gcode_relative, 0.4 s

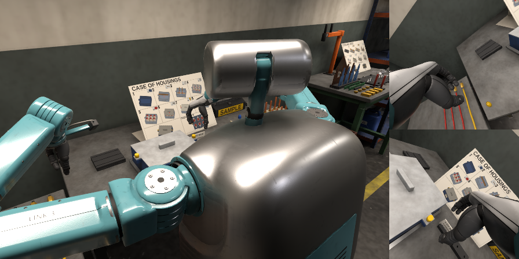R 541 -166 998, 0 0 -100, 96 29 0, 65, tips 15 4 125, 21 83 126, 4 85 126. L 441 369 1052, 0 -1 -100, -98 -20 1, 26, tips 15 -26 124, 21 -67 125, 4 -67 125. Base. Camera -226 375 1463, 73 -50 -47, -57 -82 0

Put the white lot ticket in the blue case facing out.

T1 G91 G1 X32.6 Y-28.0 Z-20.2 A-0.2 B-0.1 C-13.7 S36.3
T1 M100 (thumb) 0.2 13.8 0.1
T1 M100 (index) 0.0 -14.5 0.1
T1 M100 (middle) 0.0 -15.2 0.3
